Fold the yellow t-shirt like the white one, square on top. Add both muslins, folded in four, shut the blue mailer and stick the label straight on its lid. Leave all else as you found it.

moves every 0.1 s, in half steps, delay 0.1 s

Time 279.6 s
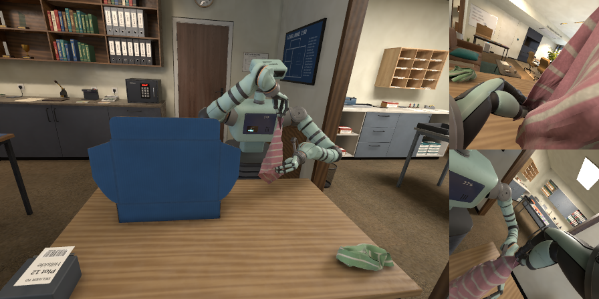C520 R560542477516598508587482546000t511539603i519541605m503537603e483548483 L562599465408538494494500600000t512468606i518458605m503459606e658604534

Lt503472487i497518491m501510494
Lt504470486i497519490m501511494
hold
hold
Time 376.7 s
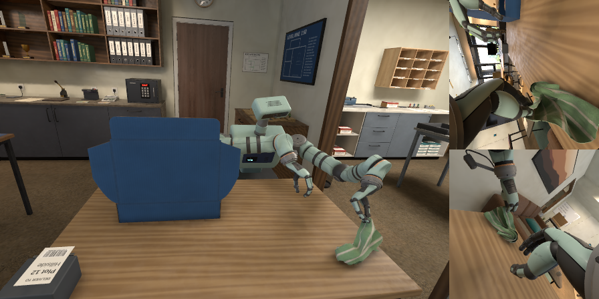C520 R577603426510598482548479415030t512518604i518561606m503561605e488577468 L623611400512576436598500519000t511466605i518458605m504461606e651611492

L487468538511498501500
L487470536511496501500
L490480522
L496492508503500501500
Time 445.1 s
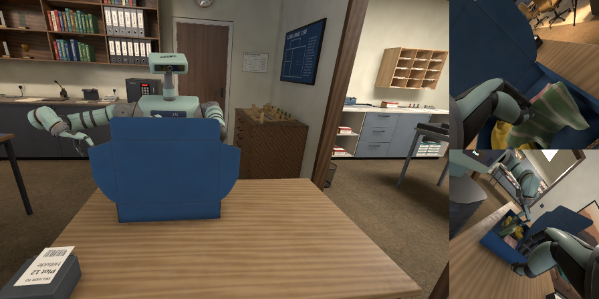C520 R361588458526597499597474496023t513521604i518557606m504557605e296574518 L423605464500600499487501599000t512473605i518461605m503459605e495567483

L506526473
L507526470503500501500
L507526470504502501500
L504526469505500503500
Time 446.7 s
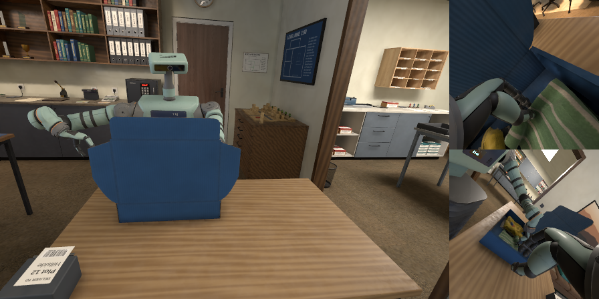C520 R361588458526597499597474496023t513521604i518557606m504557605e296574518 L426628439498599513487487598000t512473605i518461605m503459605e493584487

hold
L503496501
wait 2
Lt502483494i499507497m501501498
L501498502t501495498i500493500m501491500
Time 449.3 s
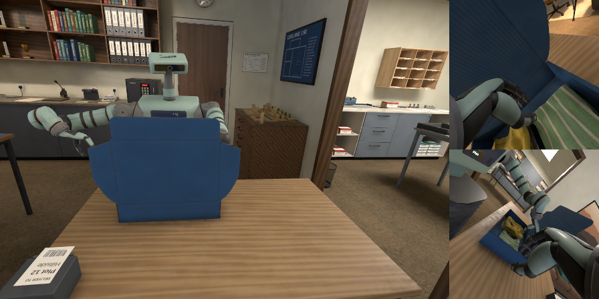C520 R361588458526597499596474496023t513521604i518557606m504557605e296574518 L430607445499600504487495599022t513478604i518444605m503443605e499573485

L517448532493500498500e518468498
L517448532493500498500
L517448532493500498500
L516452530494500500500
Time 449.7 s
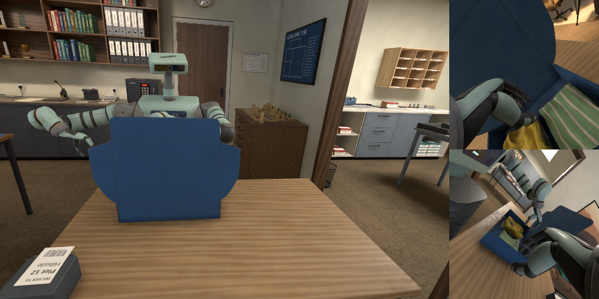C520 R361588458526597499596474496023t513521604i518557606m504557605e296574518 L433596452500600498487502599022t513478604i518444605m503443605e504565485

L513470519496500499500
L505488509
hold
hold
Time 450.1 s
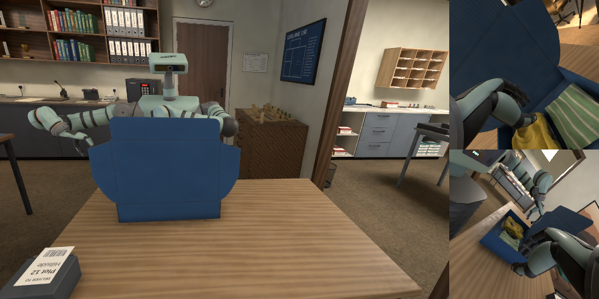C520 R361588458526597499596474496023t513521604i518557606m504557605e296574518 L435590456501600495487505599022t513478604i518444605m503443605e506558485

hold
R501488504e498484501 L501488504e503478503
R502474506e497460503 L501474504e505442509
R502462506498500501500e496442506 L502462506498500501500e503422516
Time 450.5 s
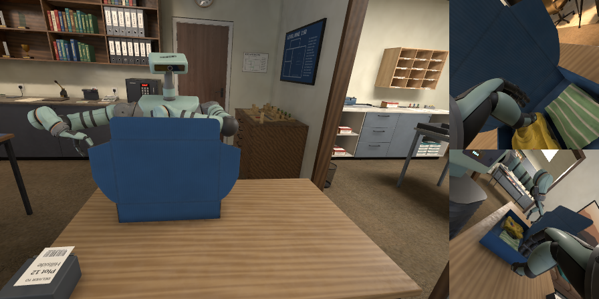C520 R361587458526597499596474496023t513521604i518557606m504557605e296573518 L435589456501600495487505599022t513478604i518444605m503443605e506556485

R502454506e497436505 L502452506e502418518
R501446504e499432503 L501444504e500416519
R501448502e501438502 L503448501e499428517
R501458502e501450502 L503458501e499446515
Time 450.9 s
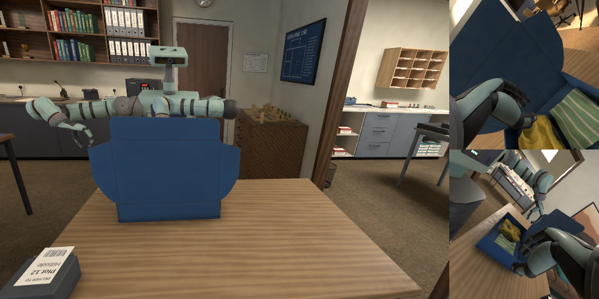C520 R361577459526597498597474497023t513521604i518557606m504557605e295559520 L435579456501600494487506599022t513478604i518444605m503443605e507537489

R503462501e503456501 L503462501e498452513
R503458501e503456501 L503460501e498450513
R501460504e503456501 L503460501e498452513
R501460504e503456501 L501460504e497452511
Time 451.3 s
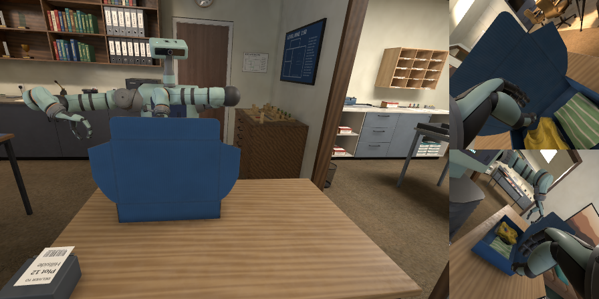C520 R361568458526597499597474497023t513521604i518557606m504557605e295548521 L435570456501600494487506599022t513478604i518444605m503443605e507524492

R503458503e503454501 L501460504e496452512
R503456501e502452499 L503456501e496450512
R503462501e502460499 L503464501e497458509
R501470502e503468501 L503470501e498466507
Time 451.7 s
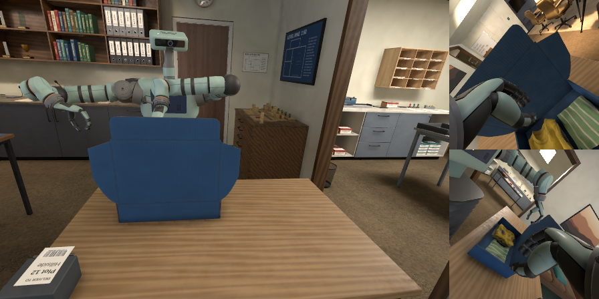C520 R361560459526597499597474497023t513521604i518557606m504557605e296537521 L435562456501600494487506599022t513478604i518444605m503443605e506513495

R501462502e503460501 L503462501e496458508
R503454501e502450499 L503456501e496446508
R503460503e502450499 L501460504e494450508
R501468502e502458499 L503468503e496458506
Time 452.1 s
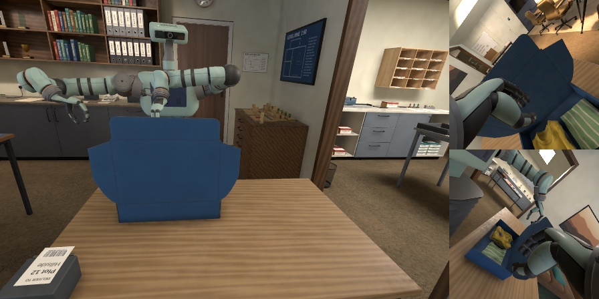C520 R361552458526597499597474497023t513521604i518557606m504557605e296528521 L435554456501600494487506599022t513478604i518444605m503443605e505503497

R501480502e502466499 L503480501e495468504
Re502480499 Le494482502
R503498501
hold
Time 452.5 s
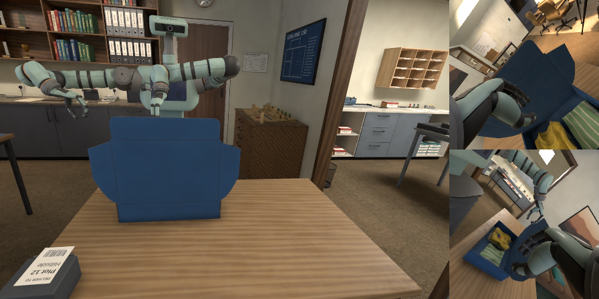C520 R361548458526597498597474497023t513521604i518557606m504557605e296520522 L435550456501600494487506599022t513478604i518444605m503443605e505495498

hold
hold
R501494504505506496500t500496500i500504500m500504500 L528496508500500506500t500505500i500495500m500495500
R501496504510510492500t500491500i500509500m500509500 L558498510499498511500t500510500i500490500m500490500
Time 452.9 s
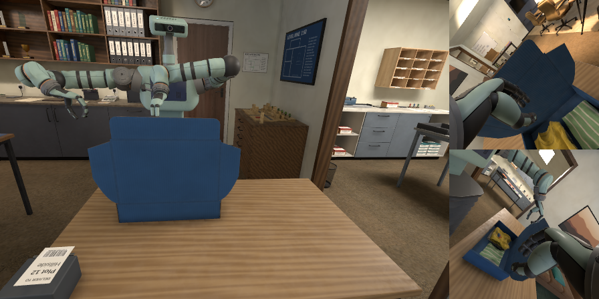C520 R361548458526597499597474497023t513521604i518557606m504557605e296520522 L435550455501600495487506599022t513478604i518444605m503443605e505495498

R503498501513514489500t500491500i500509500m500509500 L587502513497498518500
R504500499518518485500 L606502515495498523500
R505502496520520483500 L613504515496498525500
R503504497520522483500 L608506515496498525500
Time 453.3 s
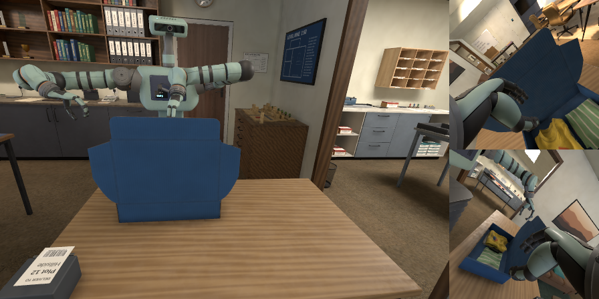C520 R361548458534594506593467484040t513513604i518565606m503566605e296522523 L452551458488599492485506599040t513487604i518434605m503434605e525500507

R501504496520522485500 L601506513494498525500
R500504494520520485500 L594506511494498525500
R502506493520520483500 L589506508495498523500
R504508492520522483500 L589506507495498523500
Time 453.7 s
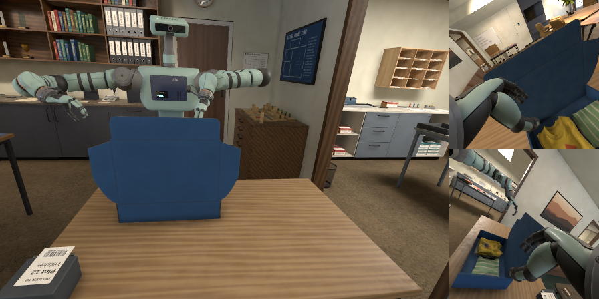C520 R362550456547587513584461463042t513512604i518566606m503567605e295526525 L474553460469594488483507598042t513488604i518434605m503434605e546506528

R505508490520522483500 L584508506496498525500
R506508487518520484500 L579510503496498525500
R506510487518520485500 L572510501496498525500
R506510487520522485500 L568510501494500527500
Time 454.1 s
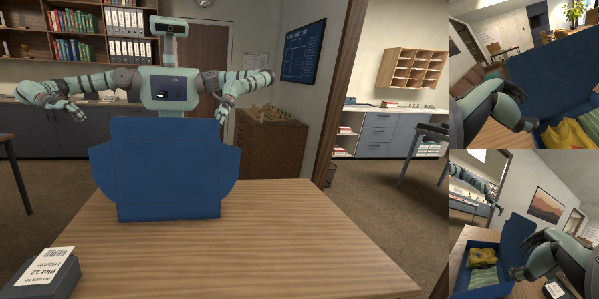C520 R363552454560578517572457445042t513512604i518566606m503567605e296530526 L492555461453587484480507598042t513488604i518434605m503434605e554506547

R508510485520522483500 L563510500494500527500
R508512485520520483500 L559510501496498525500
R507514483520520483500 L556510498495498523500
R509512482518522484500 L553510493493498523500
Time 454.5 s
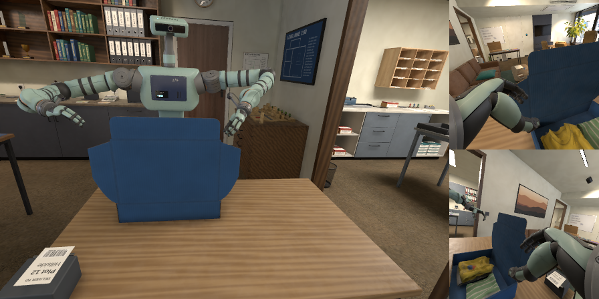C520 R365555450572567519556460428042t513512604i518566606m503567605e296535526 L505558460437575481478506597042t513488604i518434605m503434605e556504556

R509512482518522485500 L547512491493498523500
R511514482520520485500 L542512492494498525500
R512514479520520483500 L537512492494498525500
R511514477520522483500 L535512491494498525500
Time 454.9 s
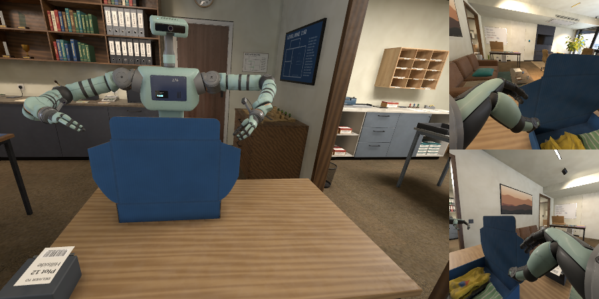C520 R368558446582555516539466414042t513512604i518566606m503567605e298539526 L516560458425562477475506597042t513488604i518434605m503434605e558515560

R510514478520522485500 L528512489494498525500e492586507
R510516478520522485500 L523512488494498525500e486588503
R511516475520522483500 L521514487494498525500e482582496
R512516473518522484500 L516514484494498525500e476578491
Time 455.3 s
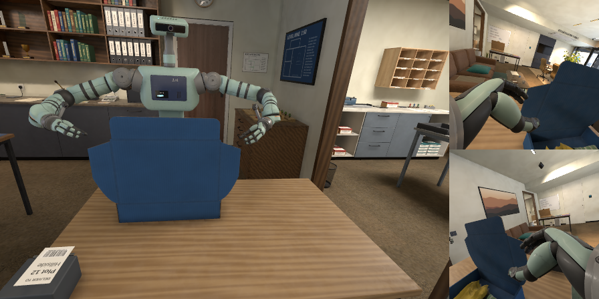C520 R371561440590542509521477405042t513512604i518566606m503567605e299543525 L522563455415546473473506596042t513488604i518434605m503434605e556533561

R514514472518520484500e510506486 L511514482496498525500e472574486
R514514472518520485500e508498480 L508514480495498523500e468566481
R515516470517518488500e511500477 L503514472496498514500e471550470
R515516463513514489500e517500469 L499512460e471536457
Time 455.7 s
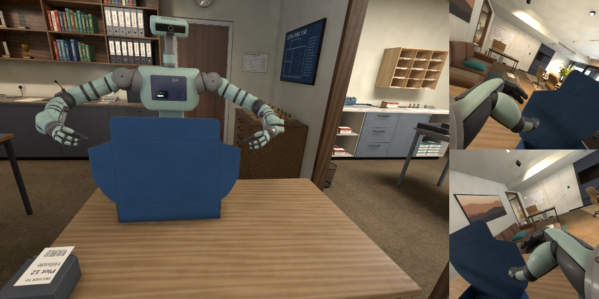C520 R374565433595530500504489401042t513512604i518566606m503567605e302545522 L525566451408528471471504596042t513488604i518434605m503434605e550549558

R520518445508510493500e532500449 L495512447e465532440
R524518431e544500435 L492512437e458528430
R522514438e544500441 L490512444e460520437
R517510454e536502456 L491508461500498500500e468514454
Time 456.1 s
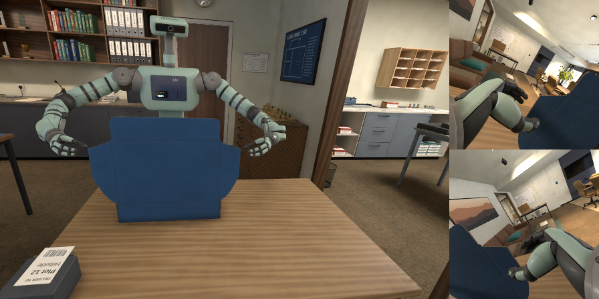C520 R379569421597525495496497400042t513512604i518566606m503567605e308546512 L525570440408526471471504596042t513488604i518434605m503434605e543556546

R510502480 L494500483e482508477
R504496499
L500494506
hold
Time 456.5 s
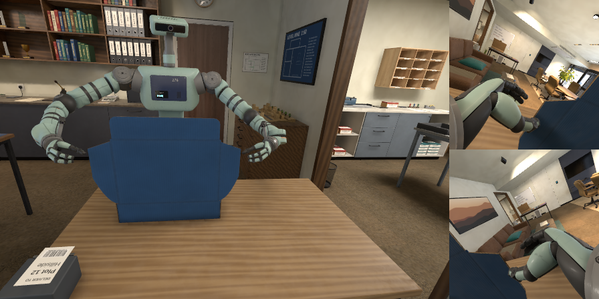C520 R381571414597525495496496400042t513512604i518566606m503567605e313546507 L523571434408525470470504595042t513488604i518434605m503434605e538558540

R498498501
hold
L499498498
L497498499
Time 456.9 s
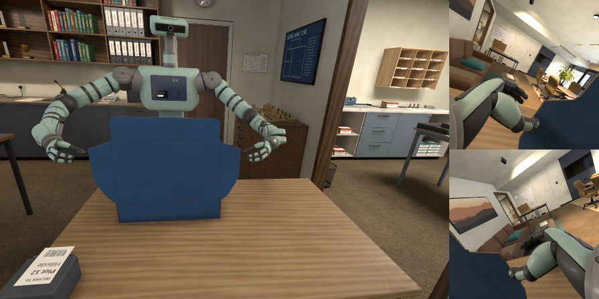C520 R381571415597525495496496400042t513512604i518566606m503567605e313546507 L524571434408525470470504595042t513488604i518434605m503434605e538558540

hold
hold
hold
hold
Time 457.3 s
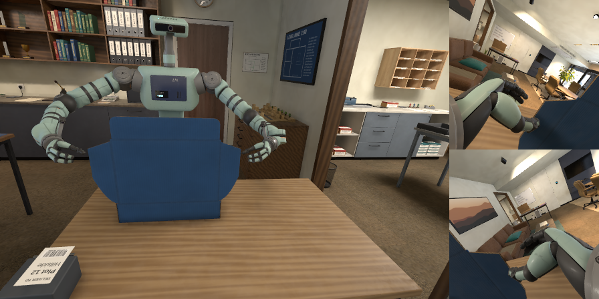C520 R381571415597525495496496400042t513512604i518566606m503567605e313546507 L523571433408526470470504595042t513488604i518434605m503434605e538558539

R512498504500498500500t500506500i500495500m500495500 L490498501500502500500t500494500i500505500m500504500
R523500505 L480500498
R525502506500498500500i500494500m500495500 L476500497500502500500m500504500
R526502508t500504500i500494500m500495500 L476500497500502500500t500496500i500504500m500504500
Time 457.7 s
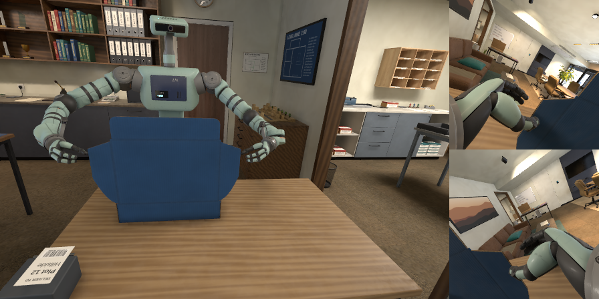C520 R383571415597525496497496400035t513516604i518563606m504563605e314546506 L521572433408526471471504596035t513484604i518437605m503436605e538559539

R526502508498496501500t500504500i500494500m500495500 L476500497500502500500i500504500m500504500
R526500508i500494500m500495500 L476500497500502500500t500497500i500504500m500504500
R525500506500498500500t500504500i500494500m500495500 L476500497500504500500t500497500i500504500m500504500
R523502507500498500500t500504500i500494500m500495500 L478500499t500497500i500504500m500504500
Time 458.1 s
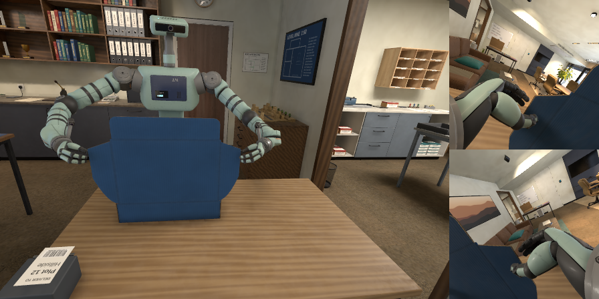C520 R389572416597526498499496400025t513520604i518556606m504558605e316547505 L516573432407526472472504596027t513481604i518442605m503441605e536560538

R515500506t500504500i500494500m500495500e506494492 L487498500t500497500i500504500m500504500
Rt500504500i500493500m500495500e502492493 L494498502t500497500i500504500m500504500
Rt500504500i500493500m500495500 Lt500497500i500504500m500504500
Rt500505500i500493500m500495500 Lt500496500i500504500m500504500
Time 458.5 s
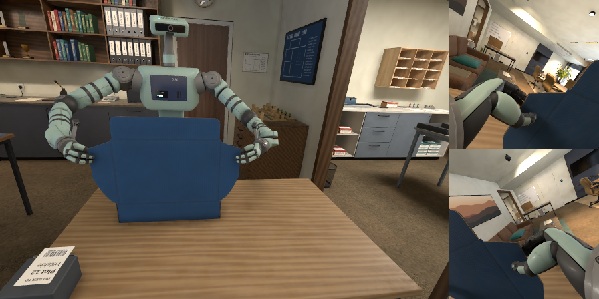C520 R393573417597525499500496400014t513524605i518549606m504552605e317547504 L513573431407526474474504596020t513478604i518446605m503445605e536560538

Rt500505500i500494499m500495500 Li500504500m500504500
Rt500505500m500495500 Lt500496500i500504500m500504500
Rt500505500i500498499m500495500 Lt500496500i500504500m500504500
Rt500502500m500497500 Li500505500m500504500
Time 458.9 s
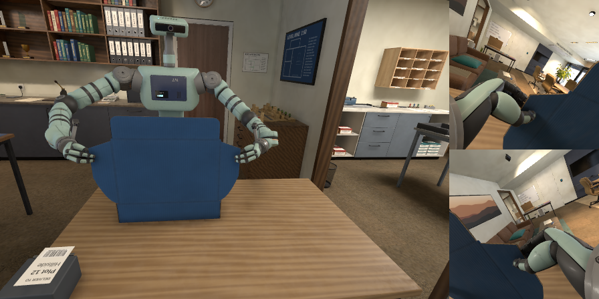C520 R392573417597526499500496400003t513529605i518543606m504546605e316547504 L513573431407526474474504596011t513474604i518451605m503450605e536560538

Rt500505498i500495498m500499499 Lt499501500i500505500m500505500
Rt501509496i499491497m500498498 Li500505500m500505500
Rt501513495i499489496m500497498 Li500504500m500505500
Rm500497498 Lt500495499i500502499m500500499
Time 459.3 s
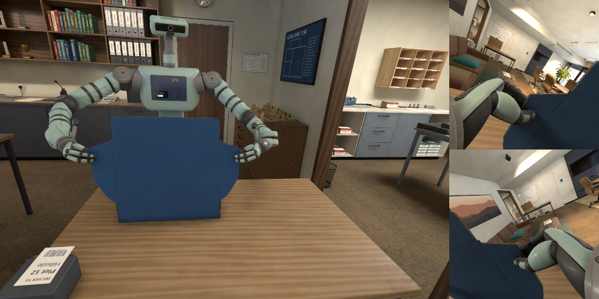C520 R393573417597526499500496400000t513531604i518543605m504544605e317547504 L513573431407526474474504596005t513473604i518456606m503455605e536560538

Lt501489498i499505498m500501499
Ri498490496 Lt500495500i500501499m500501500
Lt500498500i500503499m500501501
Lt501493498i500506498m500502500
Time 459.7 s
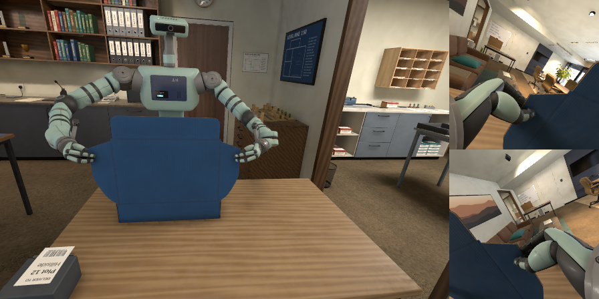C520 R393573417597526499500496400000t513531604i519542605m503543604e317547504 L513573431407526474474504596000t513471604i517459605m503457604e536560538

R497496503 L499496504t502487495i499509496m500503498
L499494504
R497496503500500500500 L499494504t501486495i498511495m501505498
hold
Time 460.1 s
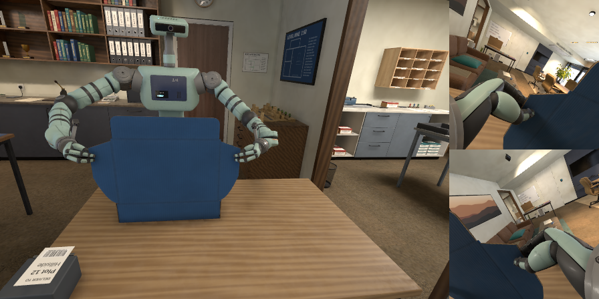C520 R392573417597526499500496400000t513531604i518541605m503543604e316547504 L513573432407526474474504596000t513470604i518460605m503458604e536560538

hold
Lm500504498
hold
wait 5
R497496511500510500500 L497496511500490500500
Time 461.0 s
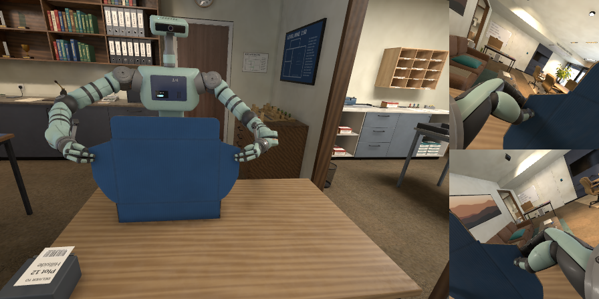C520 R392573417597526499500496400000t513531604i518541605m503543604e316546504 L513573432407526474474504596000t512470604i517460605m504459605e536560538

R497498522503520501500 L496496520502480499500
R497498528503524501500t502514495m500499500 L494496525501478497500
R499496530500524500500 L492496526500478500500
R502498527500522500500 L489496525500476500500
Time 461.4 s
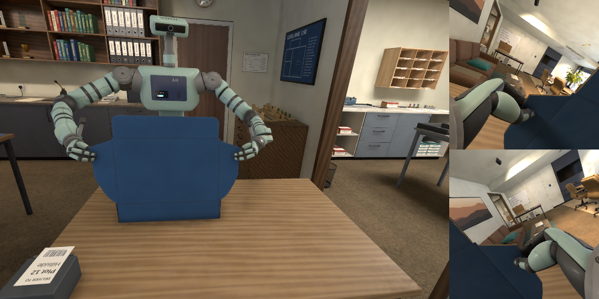C520 R392573421595527485485497401000t513531604i518541605m503544605e312547508 L512573435412527461461503592000t512470604i517460605m504458605e539561546

R506500525500522500500e499536528 L487498523500476500500
R508500525501522497500i498490496m501497499e507550534 L479498520501478502500
R513500525501522497500e513556534 L475496521499480503500t504487495m500506497e554374478
R515498527502522499500e521556531 L483496525499478503500e535386472
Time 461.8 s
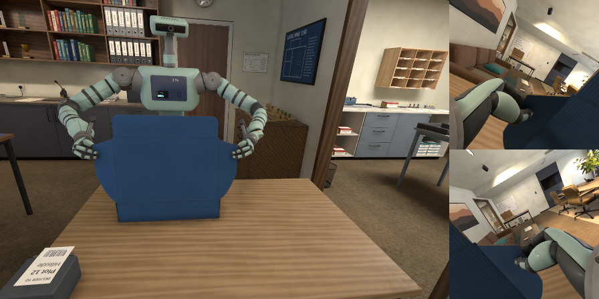C520 R392573425591527469468498405000t512532604i517542605m504545605e311553515 L510572439420526446445503584000t510469603i517460605m504457605e548550551

R517500526502522499500 L489502523503476501500
R519500525501524497500t504511496m500496497 L484502520504476501500
R519500525501524497500e544564530 L478502518503478501500t506488497
R520500523501522497500 L473500515503478501500
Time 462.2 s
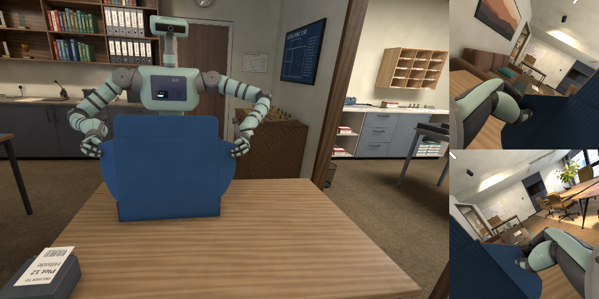C520 R393573430584527454452500412000t512533604i516542605m504545605e315564522 L509573443430525433431501572000t510469603i517459605m503457606e554533548

R520502521501522497500e558564529 L473500513503478501500
R519502519501522496500e570566534 L472500511503478501500
R518502517501522496500 L472502511503480501500
R513502508499514498500m500498500 L478502505501488502500
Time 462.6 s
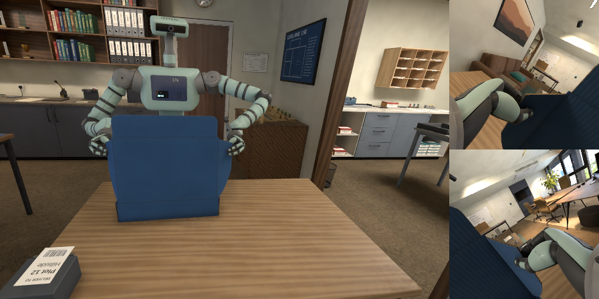C520 R396573434576526440438501422000t513532604i516542605m504544604e326578529 L506573447443525422419499559000t511469604i517459605m503457606e553533546

L485500501
hold
Lt506488496
hold
